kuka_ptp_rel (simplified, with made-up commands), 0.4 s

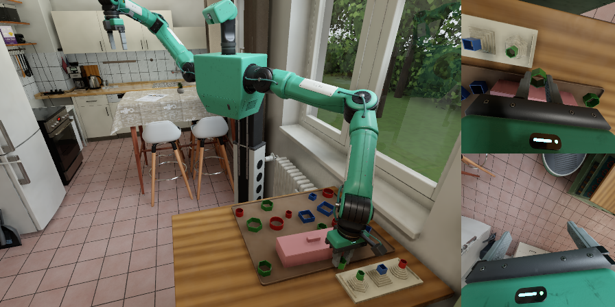R joints 5 128 23 103 -45 104 -154, 397 -419 709, 0 0 -100, 0 100 0, 110. L joints 14 85 -46 72 -85 58 39, 391 757 110, -1 0 -100, 83 -56 0, 27. Torso joints 854. Base. Camera 996 850 757, -66 -60 -45, -66 75 -2

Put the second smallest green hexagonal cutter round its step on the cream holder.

R: PTP_REL {A1 -0.10, A2 0.02, A3 0.00, A4 -0.07, A5 -0.02, A6 -0.03, A7 -0.05}
L: PTP_REL {A1 -2.21, A2 -1.35, A3 -0.27, A4 -10.39, A5 6.77, A6 -1.04, A7 -12.36}
L: GRIP(21.0)
